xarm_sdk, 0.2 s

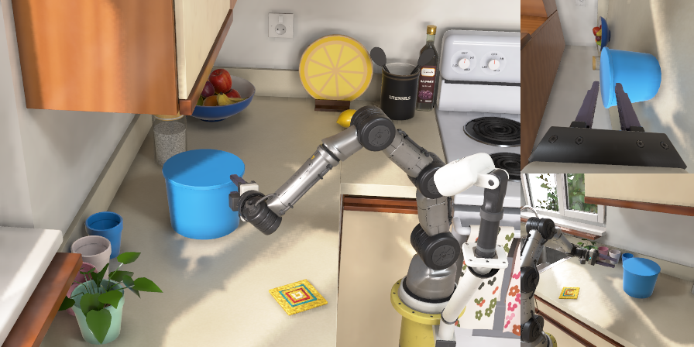R 468 -87 179, 38 -90 -20, -4 20 -98, 30. Camera 244 1577 1101, 9 -88 -47, -99 -10 1
arm.set_servo_cartesian([468.2, -86.6, 179.0, -101.6, 2.5, -157.6])
arm.set_gripper_position(321)

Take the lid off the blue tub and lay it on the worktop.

arm.set_servo_cartesian([486.3, -78.4, 164.4, -94.0, 0.8, -155.9])
